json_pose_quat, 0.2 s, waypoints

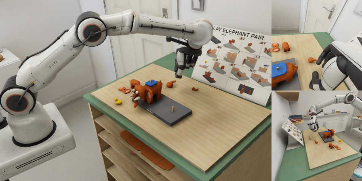R 728 -57 133, -25 14 -96, 58 81 -4, 15, tips 24 40 155, 25 90 156, 9 62 105, -14 57 93, -30 55 85. Base. Camera 64 -934 730, 38 76 -52, 86 -50 -11
{"arm": {"position": [0.728, -0.057, 0.133], "rotation": [0.142, -0.303, -0.942, -0.026], "gripper": 0.015, "thumb": [0.024, 0.040, 0.155], "index": [0.025, 0.090, 0.156], "middle": [0.009, 0.062, 0.105], "ring": [-0.014, 0.057, 0.093], "little": [-0.030, 0.055, 0.085]}, "base": [0.000, 0.000, 0.000]}

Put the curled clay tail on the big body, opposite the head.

{"arm": {"position": [0.784, -0.070, 0.101], "rotation": [0.102, -0.437, -0.893, -0.037], "gripper": 0.013, "thumb": [0.024, 0.043, 0.154], "index": [0.025, 0.087, 0.155], "middle": [0.009, 0.062, 0.104], "ring": [-0.014, 0.057, 0.092], "little": [-0.029, 0.055, 0.084]}}
